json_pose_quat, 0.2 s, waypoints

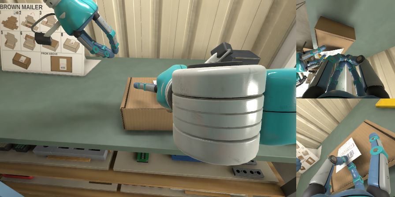R 444 -36 121, 89 5 -45, -45 -3 -89, 0, tips 0 -1 120, 76 0 122, 0 6 122, -80 0 120. L 499 111 185, 23 -53 -82, 42 81 -41, 4, tips 0 9 124, 9 0 124, 0 -9 123, -9 0 123. Base. Head 3 37. Camera 163 4 294, 79 4 -61, 5 -100 0
{"right": {"position": [0.444, -0.036, 0.121], "rotation": [0.381, -0.619, 0.584, -0.362], "gripper": 0.000, "thumb": [0.000, -0.001, 0.120], "index": [0.076, 0.000, 0.122], "middle": [0.000, 0.006, 0.122], "ring": [-0.080, 0.000, 0.120]}, "left": {"position": [0.499, 0.111, 0.185], "rotation": [0.168, 0.178, 0.937, -0.249], "gripper": 0.004, "thumb": [0.000, 0.009, 0.124], "index": [0.009, 0.000, 0.124], "middle": [0.000, -0.009, 0.123], "ring": [-0.009, 0.000, 0.123]}, "base": [0.000, 0.000, 0.000], "head": [0.047, 0.651]}

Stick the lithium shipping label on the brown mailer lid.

{"right": {"position": [0.443, -0.036, 0.118], "rotation": [0.376, -0.622, 0.587, -0.358], "thumb": [0.000, 0.019, 0.104], "middle": [0.000, -0.025, 0.094], "ring": [-0.085, 0.000, 0.117]}, "left": {"index": [0.009, 0.000, 0.123], "middle": [0.000, -0.008, 0.123]}}
